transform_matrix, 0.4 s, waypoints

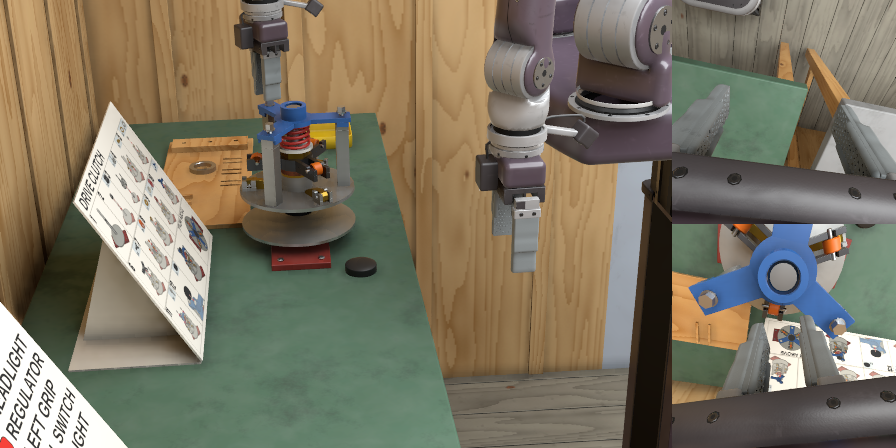R 511 -247 279, 0 1 -100, -36 93 1, 30. L 230 329 250, 0 0 -100, 0 100 0, 94. Base. Camera 537 1544 856, -7 -90 -42, -100 9 -3
right matrix: -0.935 -0.355 -0.003 0.511 -0.355 0.935 0.008 -0.247 0.000 0.008 -1.000 0.279; gripper: 0.030
left matrix: -1.000 0.000 -0.002 0.230 0.000 1.000 0.001 0.329 0.002 0.001 -1.000 0.250; gripper: 0.094
base: 0.000 0.000 0.000

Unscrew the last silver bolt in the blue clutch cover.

right matrix: -0.865 0.502 -0.003 0.509 0.502 0.865 0.008 -0.272 0.006 0.005 -1.000 0.279; gripper: 0.029
left matrix: -1.000 0.000 -0.001 0.230 0.000 1.000 0.001 0.329 0.001 0.001 -1.000 0.250
